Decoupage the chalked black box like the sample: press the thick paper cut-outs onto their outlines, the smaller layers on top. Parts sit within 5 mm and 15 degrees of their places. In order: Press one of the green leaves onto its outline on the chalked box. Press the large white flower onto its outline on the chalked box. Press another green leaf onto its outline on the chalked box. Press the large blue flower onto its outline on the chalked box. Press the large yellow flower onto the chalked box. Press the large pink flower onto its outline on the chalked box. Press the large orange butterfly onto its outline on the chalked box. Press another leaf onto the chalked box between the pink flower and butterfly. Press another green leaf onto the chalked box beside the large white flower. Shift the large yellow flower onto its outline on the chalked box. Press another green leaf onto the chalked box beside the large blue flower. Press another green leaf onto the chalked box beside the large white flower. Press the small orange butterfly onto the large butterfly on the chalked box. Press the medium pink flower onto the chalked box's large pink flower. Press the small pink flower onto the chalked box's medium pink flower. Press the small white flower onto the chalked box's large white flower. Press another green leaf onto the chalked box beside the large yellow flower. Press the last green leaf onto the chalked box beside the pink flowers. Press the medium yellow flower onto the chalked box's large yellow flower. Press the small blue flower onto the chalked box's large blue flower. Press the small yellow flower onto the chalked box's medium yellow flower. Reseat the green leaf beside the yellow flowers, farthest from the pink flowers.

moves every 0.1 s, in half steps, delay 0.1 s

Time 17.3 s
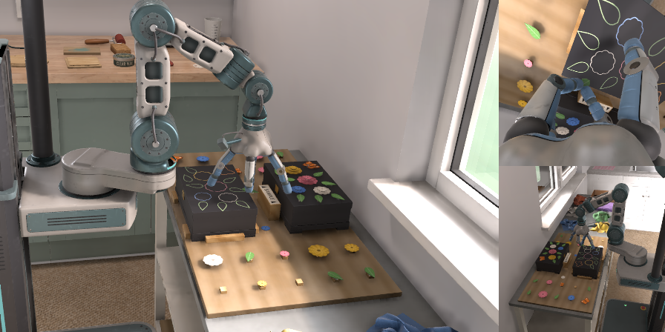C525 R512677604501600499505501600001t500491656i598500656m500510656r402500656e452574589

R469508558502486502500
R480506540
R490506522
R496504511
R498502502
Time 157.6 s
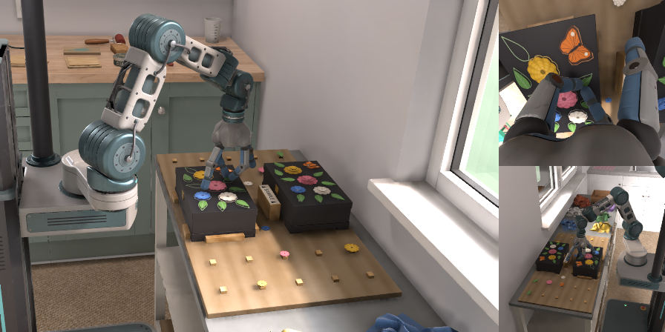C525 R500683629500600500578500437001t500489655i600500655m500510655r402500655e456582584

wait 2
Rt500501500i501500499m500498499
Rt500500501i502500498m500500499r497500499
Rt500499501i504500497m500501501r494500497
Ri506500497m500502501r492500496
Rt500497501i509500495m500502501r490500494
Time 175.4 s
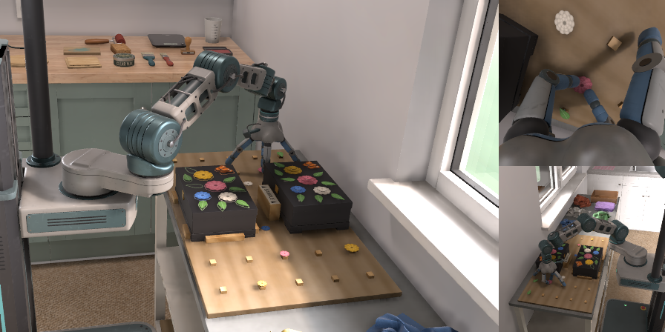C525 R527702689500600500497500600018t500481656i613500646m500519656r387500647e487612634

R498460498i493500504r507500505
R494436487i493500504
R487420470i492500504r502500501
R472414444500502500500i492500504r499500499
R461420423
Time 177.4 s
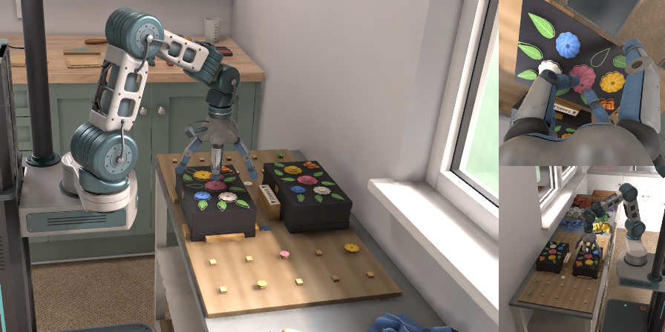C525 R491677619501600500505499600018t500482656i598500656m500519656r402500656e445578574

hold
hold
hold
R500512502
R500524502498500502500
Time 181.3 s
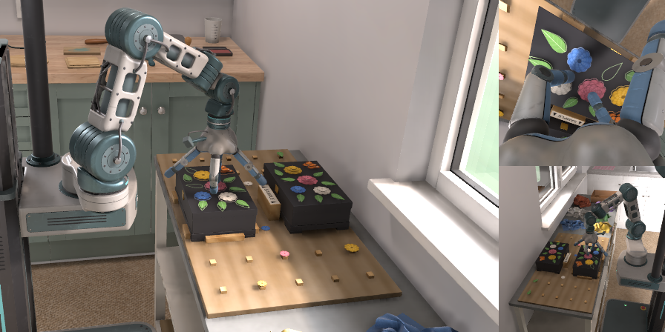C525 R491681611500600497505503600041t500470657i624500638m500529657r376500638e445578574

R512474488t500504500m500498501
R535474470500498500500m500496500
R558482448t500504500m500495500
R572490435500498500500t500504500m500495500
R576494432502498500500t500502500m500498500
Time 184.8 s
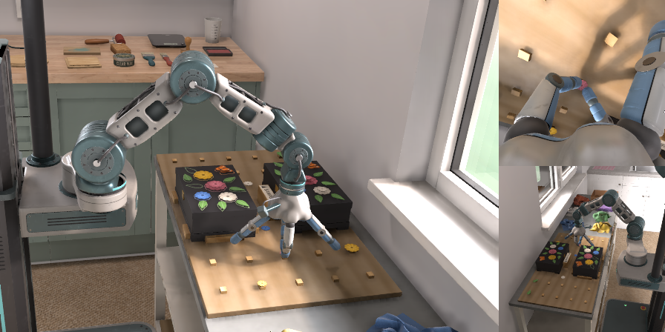C525 R537702569500600500500500600008t500487658i624500638m500514658r376500638e478596564

Rt500506500m500494500
Rt500501499m500499499
Rt500504497i499500501m500494496r501500501
Rt500507495i493500506m500490493r504500504
Rt500508495m500488493r507500506
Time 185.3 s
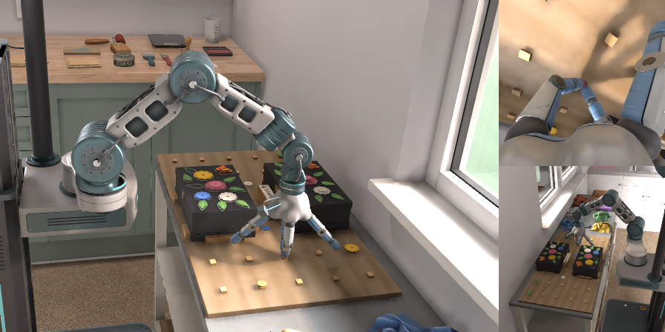C525 R537702569500600500500500600003t500490658i623500639m500512658r376500638e477596564

Ri493500506m500488494r507500506
Rt500508496i493500505r507500506
Ri493500505r507500505
Ri493500505r507500505
R500498500i493500505r507500505
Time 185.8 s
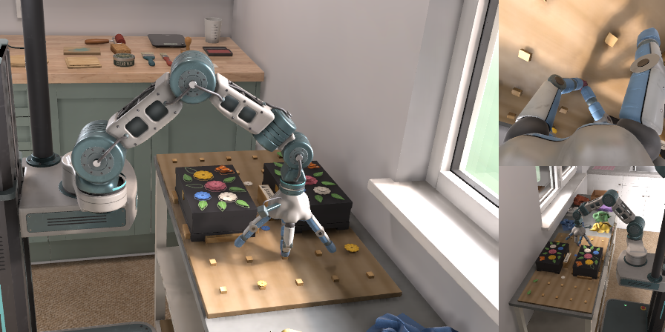C525 R537702569500600500500500600003t500490658i613500647m500511658r386500647e477596564

R500482500i493500505r507500505
R498460502i493500504r506500504
R490436512502502500500r502500501
R478420524
R459416543500502500500i497500502r500500499
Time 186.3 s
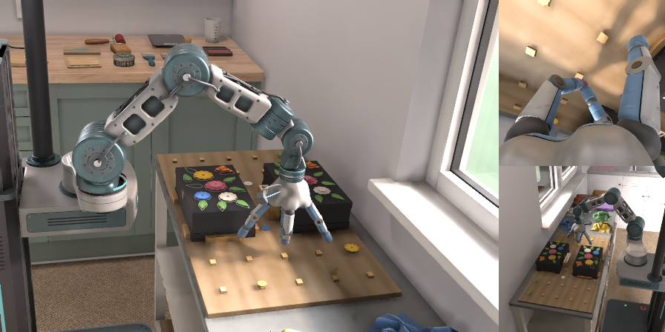C525 R536692571500600500500500600002t500490658i603500653m500512658r394500652e474592564

R442424563i496500502r503500501
R428438577500502502500r505500503
R421452584500504502500i499500500r507500504
R418470589i499500500r506500503
R416484591500502502500i498500501r503500501
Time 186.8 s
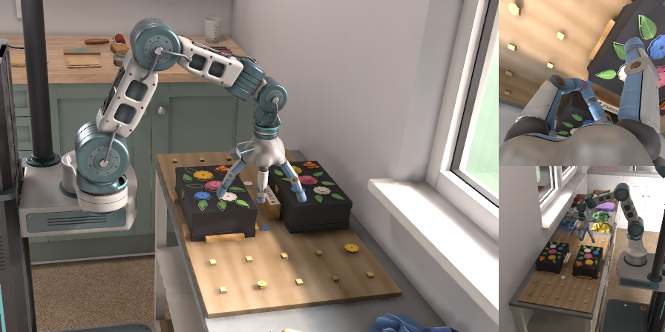C525 R518675589501600500503500600002t500490658i600500655m500512658r399500655e457581568

R416496591500502502500
R418504589500502502500r501500500
R425508582e474500515
R436508568
R453508548
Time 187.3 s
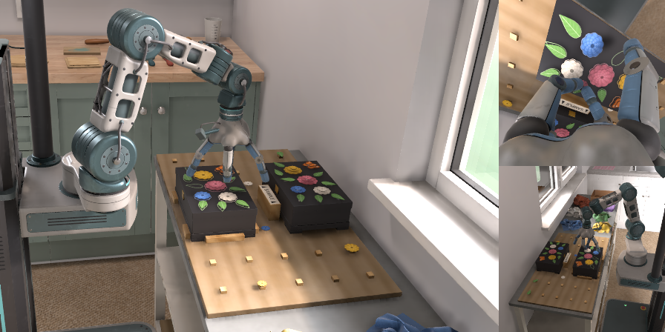C525 R497674612501600500505500600002t500490658i597500656m500512658r402500655e446578572

R471508533
R485508519
R491506510
hold
hold
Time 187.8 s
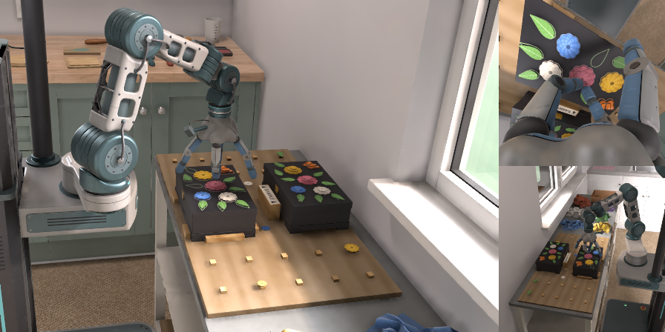C525 R491676619500600500504500600002t500490658i597500656m500512658r402500655e445578574

R500500500500502500500
hold
R500500500
R500502498
R502510498
R501520496
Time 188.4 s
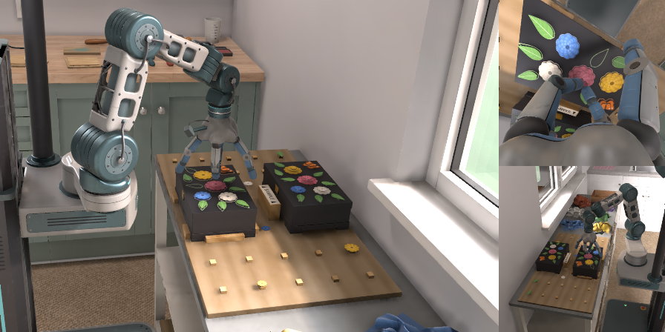C525 R491676619500600500505500600002t500490658i597500656m500512658r402500655e445578574

R502522498
R500518498
R500510500
R500504500
hold
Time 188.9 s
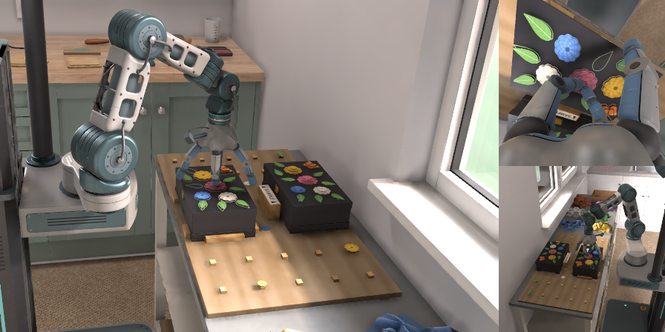C525 R491681618500600500505500600002t500490658i597500656m500512658r402500655e446578575

hold
Rt500506497m500491495
Rt500505497i503500498m500493496r497500499
Rt500504498i507500496m500494497r494500497
Ri508500495m500495497r492500496
Rt500501499i511500494m500497498r489500494
Rt500497499i516500490m500501499r484500490
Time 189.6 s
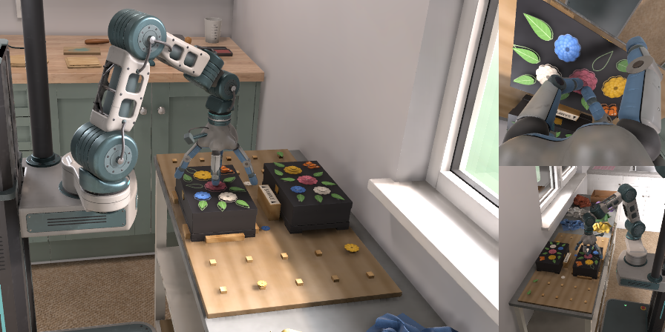C525 R491681618500600500505500600003t500490657i603500653m500512658r398500653e446578575

Rt500495500i515500490m500503500r483500488
Rt500494500i513500489m500504500r487500490
Rt500495501i508500493m500505501r492500493
Rt500494501i505500495m500508501
Rm500509501
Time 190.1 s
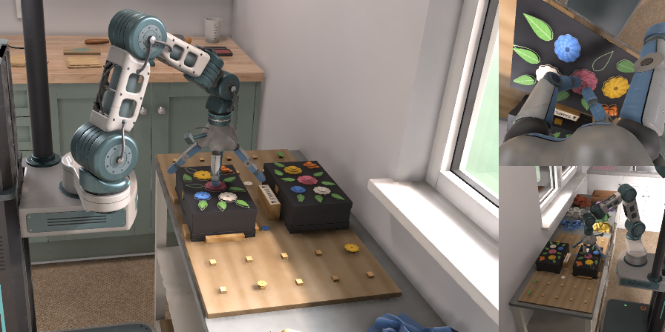C525 R491681618500600500505500600010t500485657i621500640m500514657r378500640e446578575

Rt500498500m500508501
Rm500502500r499500499
Rt500497500m500502500
hold
Rt500497500m500501500
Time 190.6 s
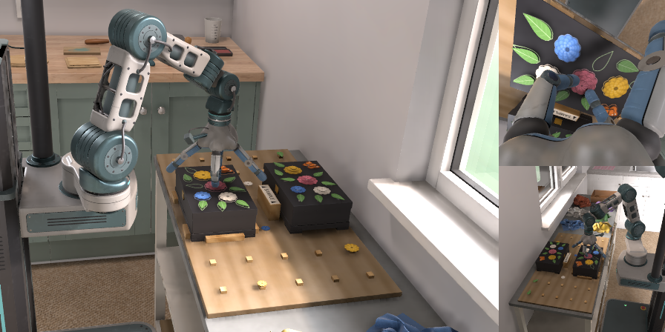C525 R491681618500600500505500600022t500481658i624500638m500522658r376500638e446578575

hold
hold
R500496500
R499490496
R500488486498500500500
R500492478496500501500
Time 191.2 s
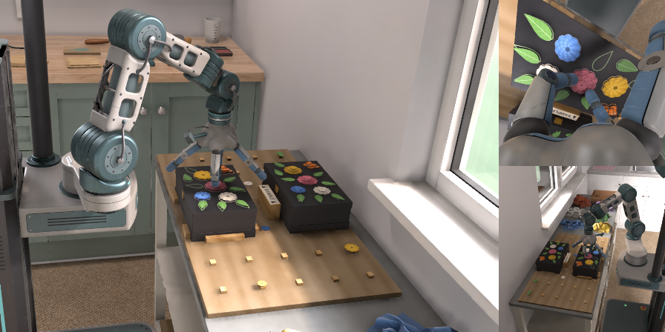C525 R491680618500600500505500600026t500478658i624500638m500523658r376500638e446578575

R500498478496500501500
R499504482496500501500
R498510488
R499514496498500500500
hold
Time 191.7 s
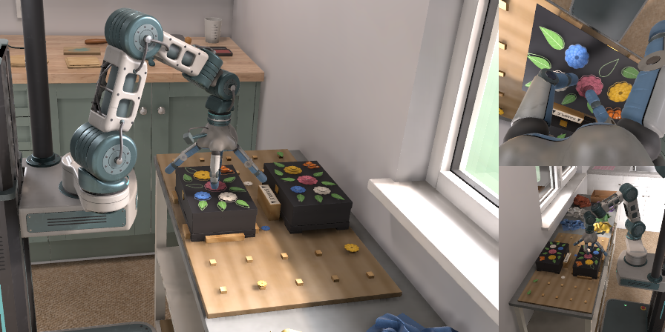C525 R491680613500600497505503600026t500478658i624500638m500523658r376500638e445578574

hold
hold
R502490502
R506474511498498500500t500498500m500504501
R519472543500494500500
R531482576502488500500m500502500
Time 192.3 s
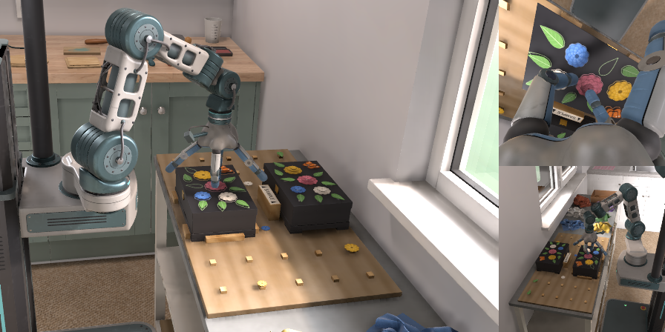C525 R492678614500600497504503600027t500477658i624500638m500523657r376500638e445578574

R543492600502484500500
R547494612502480500500
R550496615502476500500
R550496617504476499500
R548496616504480499500e556536582
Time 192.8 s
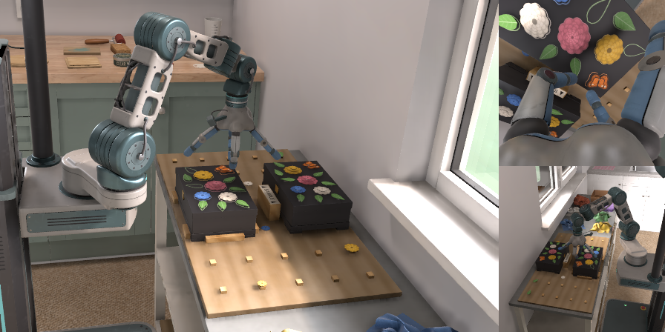C525 R503675640500600498488502599030t500476658i624500638m500525657r376500638e460582590

R547500612504484499500e554542582
R540528591502490500500
R529558566
R514576536502498498500
R504580511
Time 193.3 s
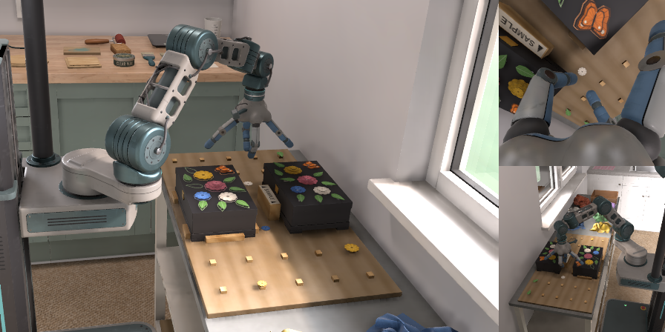C525 R514680666499600499476501597030t500476658i624500638m500525657r376500638e474593611

R500566498
R499546496
R499526496
R500512498
R500504500
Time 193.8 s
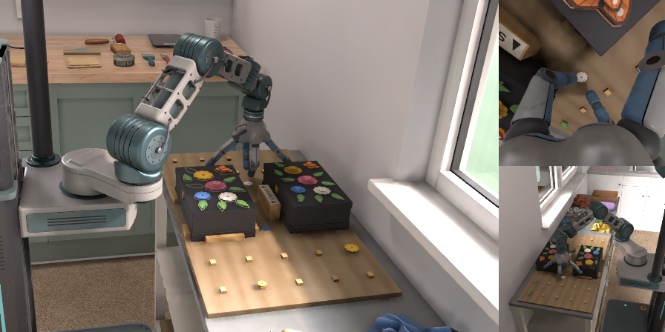C525 R514695667500600500476500597030t500476658i624500638m500525657r376500638e477598615

hold
hold
R500524500
R500546500
R500546500
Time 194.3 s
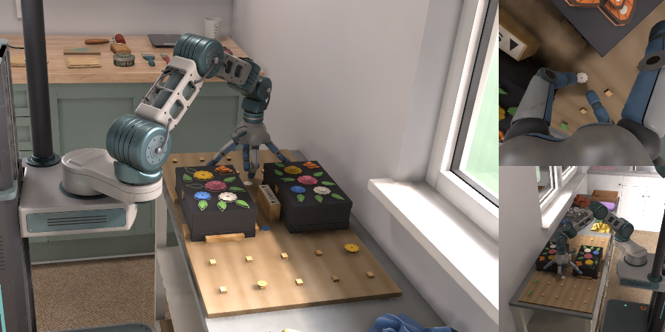C525 R514697667500600500476500597030t500476658i624500638m500525657r376500638e477598616

R500530498e505518503
R500514498502502500500
hold
R500504500500500500500
Rt500504500m500495500
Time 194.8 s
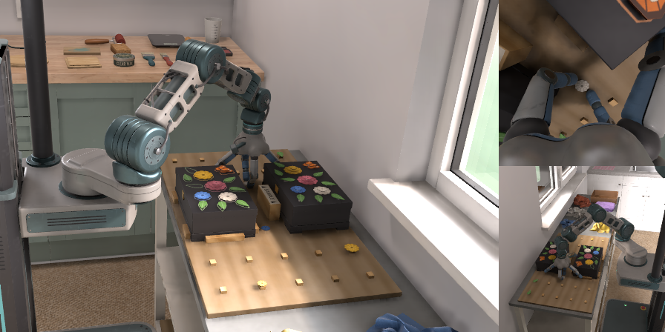C525 R514704667500600500476500597030t500476657i624500638m500525657r376500638e478602617

hold
Rt500505500
Rt500505500m500495500
Rt500505500m500495500
Rt500505500m500495500
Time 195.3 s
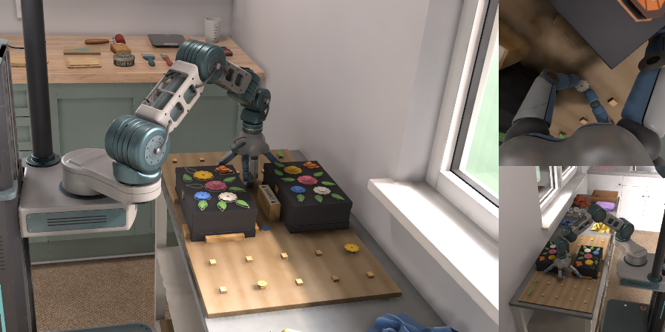C525 R514704667500600500476500597020t500481657i624500638m500520657r376500638e478602617

Rt500501499m500497498
Rt500504497i498500502m500493496r503500502
Rt500506497i496500503m500490496r505500505
Rt500507498i494500505m500490496r507500506
Rt500506498i493500505m500492497r507500505
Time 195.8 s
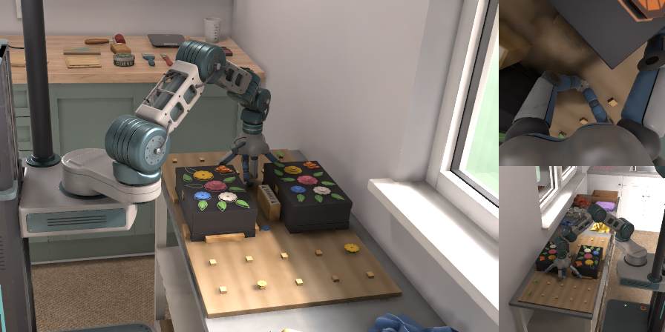C525 R514704667500600500476500597011t500485656i622500639m500515656r378500640e478602617

Ri493500505m500493497r507500505
Ri493500505r507500505
R500500500r507500505
R500484500i495500504r507500505
R500462500i495500503r507500505
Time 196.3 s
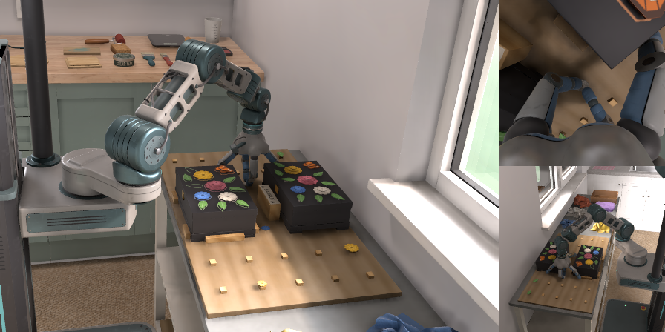C525 R514704667500600500476500597007t500487656i613500646m500513656r389500648e478602617

R500432500i495500504r507500504
R502410500i494500504r506500503
R502398498
R499396494i493500504r504500502
R494406479i493500504r505500502
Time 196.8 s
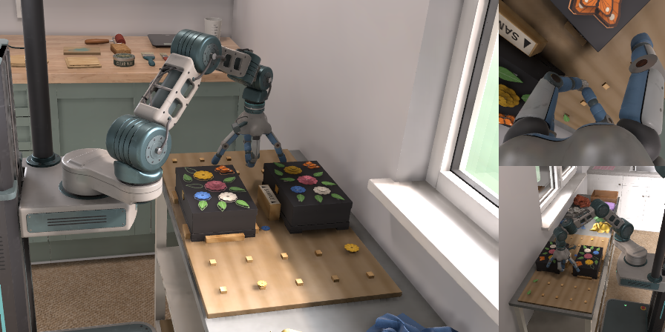C525 R515686667500600501476499597007t500487656i606500651m500513656r398500654e475594612

R489426457
R484462428i495500503e469476436
R478494406500502500500
R476508395500508500500
R476506393498514500500
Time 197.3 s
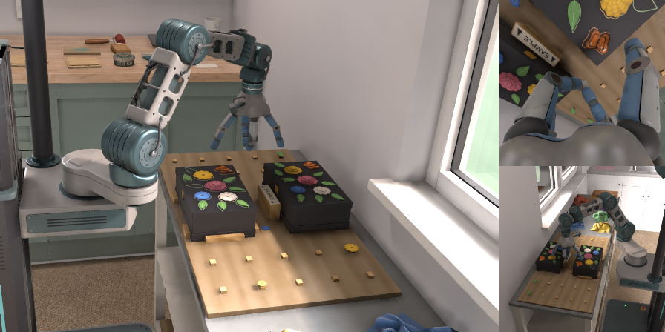C525 R511671653500600501477499597007t500487656i598500656m500513656r403500656e467586598

R476504395498518502500
R476506395500522502500
R476508395500524502500
R476508396498522500500
R478512404498518500500
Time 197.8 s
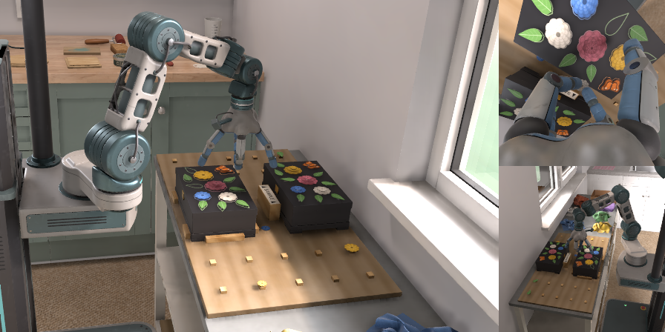C525 R505672624500600501494499600007t500487656i597500656m500513656r403500656e454580579

R480514416498514500500
R488516439500510500500
R491516461
R497514480
R499508492
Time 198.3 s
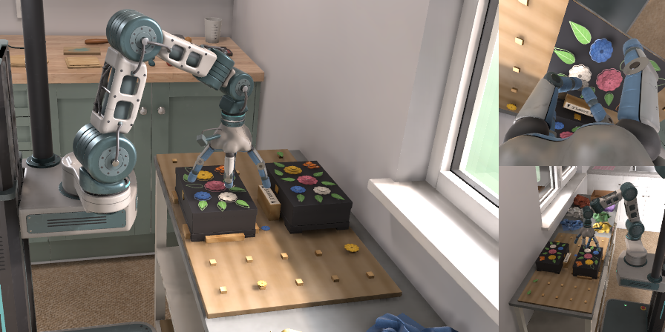C525 R500676605501600501505499600007t500487656i597500656m500513656r403500656e446578570

R500504498
hold
hold
R500512502498500502500
R502524502
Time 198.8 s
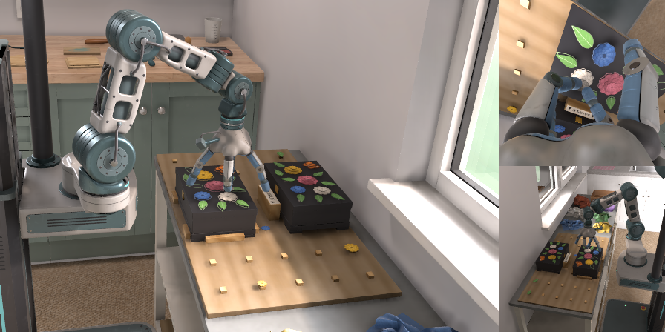C525 R500678604500600501505499600007t500487656i597500656m500513656r403500656e446578570

R502526500
R500520500
R500510500
hold
hold
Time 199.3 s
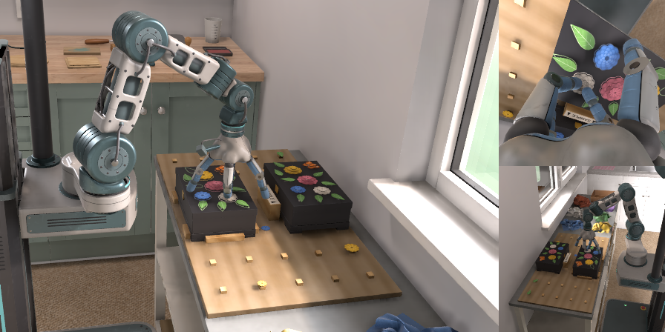C525 R500682604499600500505500600007t500487656i597500656m500513656r403500656e449579571

Rt500502499m500495498r499500500
Rt500501500i503500498m500497499r496500499
Ri507500496m500499499r493500497
Rt500500501i508500495r492500496
Rt500499500i511500494m500501500r490500494
Rt500495501i516500490m500505501r486500491
Rt500492502i515500490m500507502r483500487
Rt500492502i513500489m500508502r487500490
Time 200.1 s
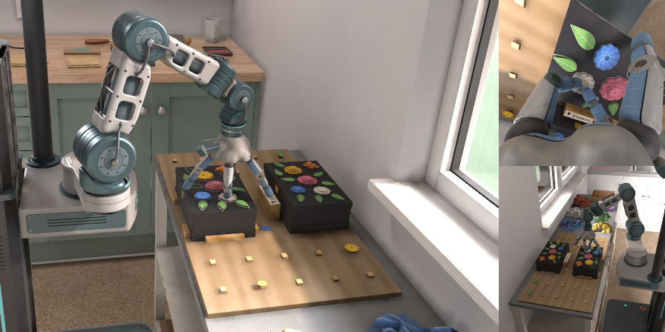C525 R500682604499600500505500600008t500487656i610500649m500513655r391500650e449579571

Rt500492503i508500493m500508503r491500492
R500504500t500489501i505500495m500508501r495500496
Rt500490501
Rt500491501m500506501
Rt500498500m500506501
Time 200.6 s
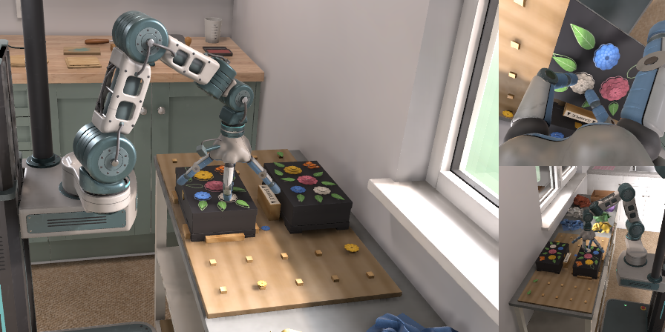C525 R500682604499600500505500600028t500474658i623500638m500522657r376500638e449579572

R500498500t500503500
R500492500498500500500m500506502
R499484496496500501500t500503500m500501501
R500484486494500501500m500498500
R500490476490500500500
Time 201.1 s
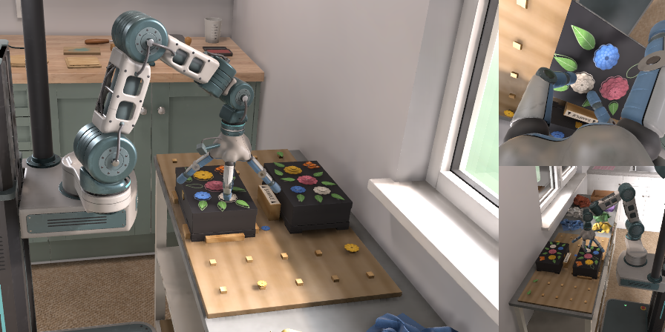C525 R500681603499600499505501600034t500475658i624500638m500528658r376500638e448578571

R500498476490500500500
R499504482490498502500
R498510488
R499514496
hold
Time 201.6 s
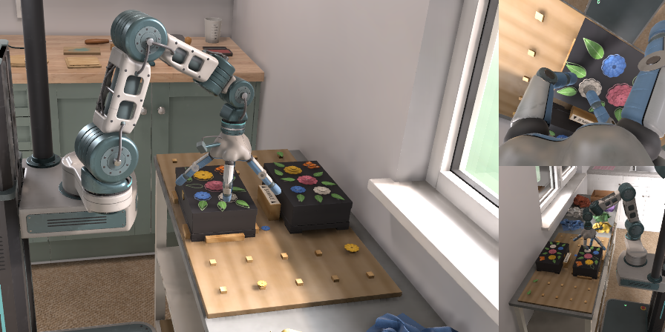C525 R500681598499600491504509600031t500475658i624500638m500525658r376500638e448578572

R500508498
hold
R499506496498502500500
hold
Rm500502502
R500504498498500500500
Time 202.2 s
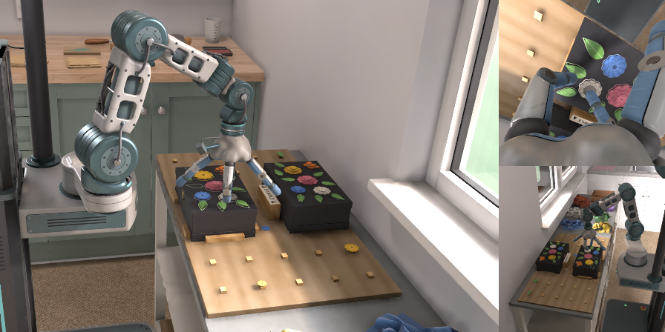C525 R500681598499600492505508600030t500475658i624500638m500524657r376500638e448578572

R500490502
R504474511498498500500t500501500m500501501
R516470544500490500500t500505498i500500501m500494498r501500501
R525476577502482502500t500509496i498500502m500488494r504500503e528510534
R534484604504476501500t500501500i501500500m500498500r500500499e543518550
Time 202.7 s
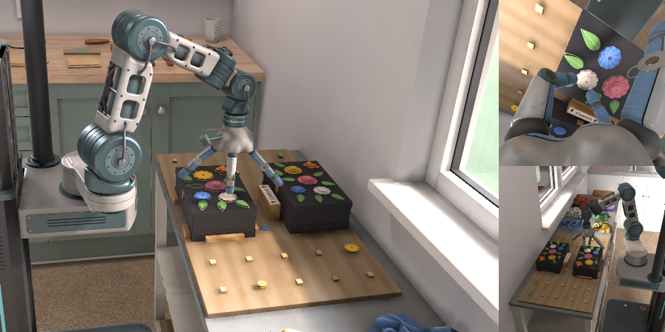C525 R502676604499600492500508600026t500478657i624500638m500523657r376500638e449578573

R536488616506470501500m500502501r499500499
R541492623506464501500i501500499
R541494625506460501500
R539496623508456501500
R541498621508454499500
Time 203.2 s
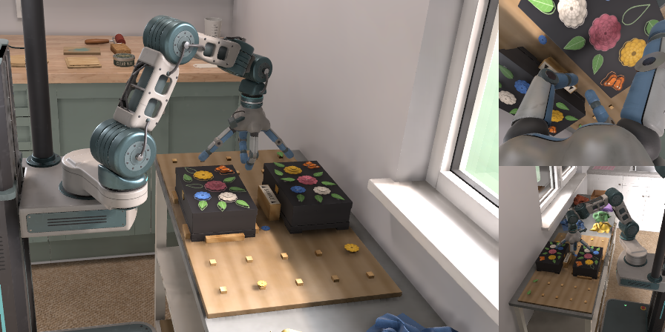C525 R512673636499600496469504595025t500478657i624500638m500522657r376500638e463583589

R541498623510452498500
R539500623510452498500
R541506621510452496500e548542577
R541510621509452494500e546550581
R541514621509452494500
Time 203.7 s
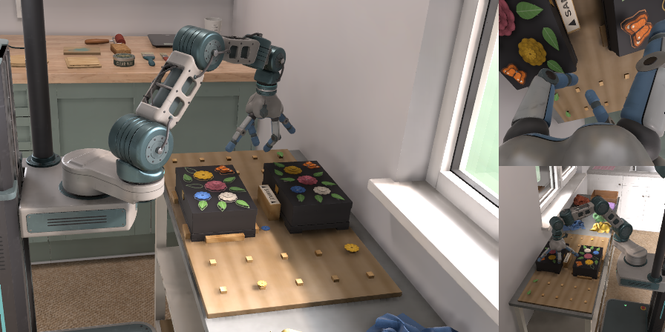C525 R523674669500600503431498572025t500478657i624500638m500522657r376500638e477592610

R541518621509454494500
R541526621507458495500
R541530621507460495500
R540536619507462495500
R539542613507466493500
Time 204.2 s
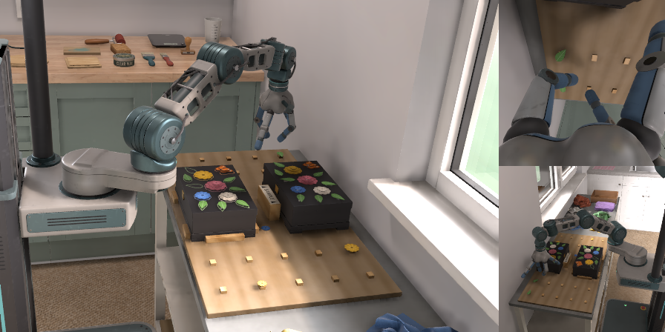C525 R534680702501600509408497538025t500478657i624500638m500522657r376500638e489607635

R532546594505474495500
R524548573505482495500
R518542548
R512534524504496497500
R508522511
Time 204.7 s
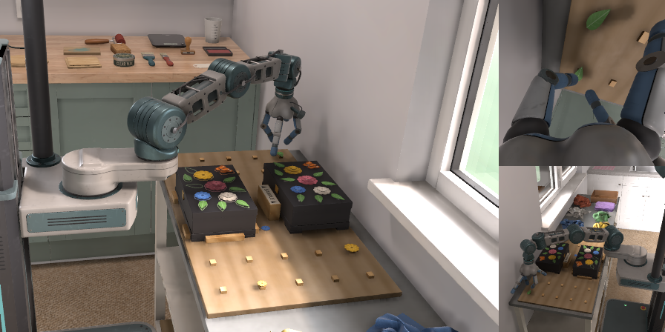C525 R540692722502599513402499520026t500478657i624500638m500522657r376500638e495623656

R505512503
hold
hold
hold
R500520502500502498500
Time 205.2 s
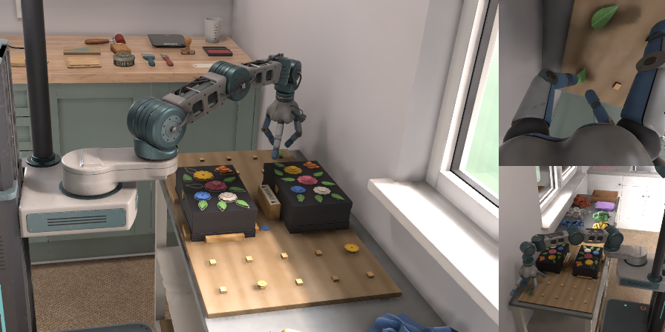C525 R541694723502599513402499520026t500478657i624500638m500522657r376500638e495625657

R503540506500504498500
R503542506
R503528504
R500514500
hold
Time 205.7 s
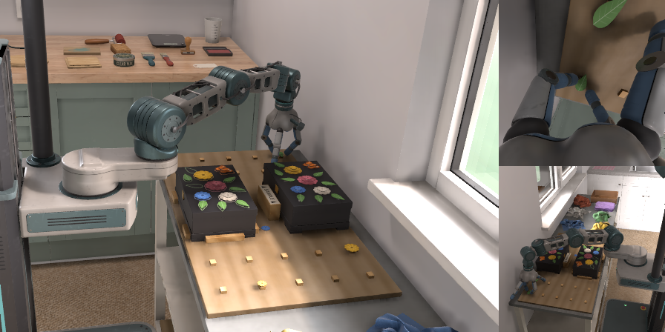C525 R541702723503599513402500522026t500478657i624500638m500522657r376500638e495629659

hold
Rt500505500m500496500
hold
Rt500505500m500496500
Rt500505500m500496500
Rt500505500m500496500
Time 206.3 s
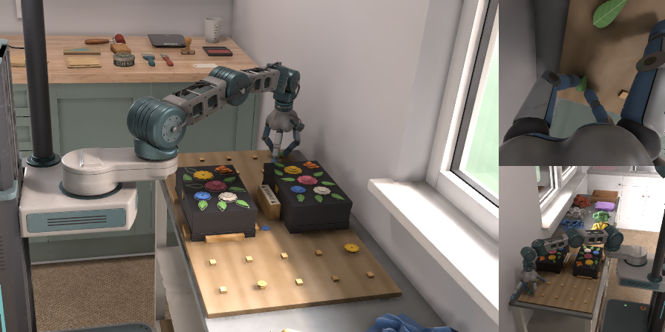C525 R541702724503599513402500522018t500482657i624500638m500519657r376500638e495629659

Rt500505500m500496500
Rt500505500m500495500
Rt500505500m500495500
Rt500505500m500495500
Rt500505500m500497500
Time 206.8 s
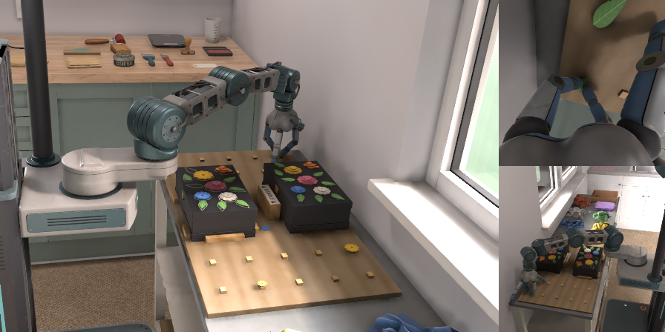C525 R541702724503599513402500522005t500489658i624500638m500513658r376500638e495629659

Rt500502498i499500501m500495497r501500501
Rt500505496i495500505m500491494r506500505
Rt500506495i493500506m500489493r507500506
Rr507500506
Ri493500505r507500505
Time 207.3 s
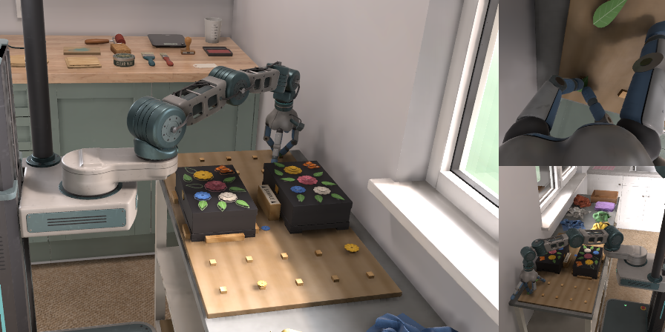C525 R541702724503599513402500521003t500491657i621500641m500513657r380500641e495629659

Ri493500505r507500505
Ri493500505r507500505
R500498500i493500505r507500505
R500482498500502500500i493500505r507500505
R497462492500506500500i493500504r507500504
